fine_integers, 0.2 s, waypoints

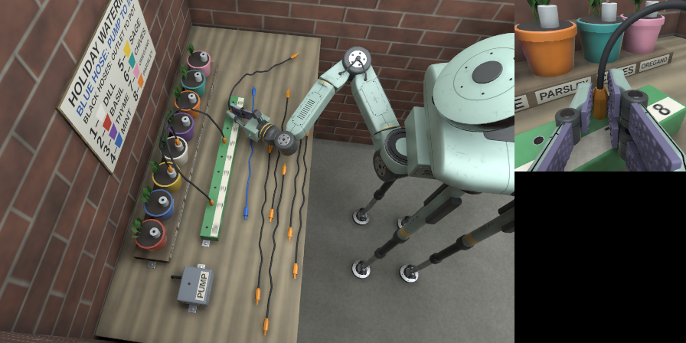R 797 -144 69, 84 -53 -15, -53 -85 1, 14. Base. Camera 601 621 1131, 6 -45 -89, -99 -13 0
79688,-14436,6884,20551,-5890,17666,1354,0,0,0

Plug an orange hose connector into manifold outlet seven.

79700,-14446,6989,20491,-5926,17766,2773,0,-24,0
